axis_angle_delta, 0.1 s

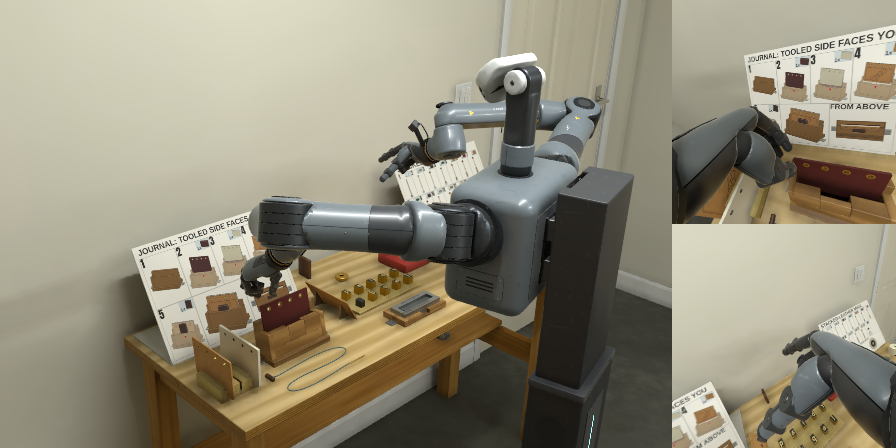R 501 -266 402, 67 35 -65, 48 -88 3, 71, tips 17 -13 122, 29 105 124, 6 43 75, -13 40 67. L 593 125 189, 9 -34 -94, -93 -36 4, 15, tips 17 -31 124, 25 -63 125, 6 -63 125, -13 -40 67. Base. Camera -459 1385 1058, 51 -76 -39, -83 -56 1

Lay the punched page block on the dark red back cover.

right position: 0.0 0.0 0.0; gripper: 7.1; thumb: 0.0 0.0 0.0; index: 0.0 0.0 0.0; middle: 0.0 0.0 0.1; ring: 0.0 0.0 0.0
left position: -0.2 1.7 0.2; rotation: 0.08 -0.09 0.99 9.1; thumb: 0.0 0.0 0.0; index: 0.0 0.0 0.0; middle: 0.0 0.0 0.0; ring: 0.0 0.0 0.0
base: 0.0 0.0 0.0
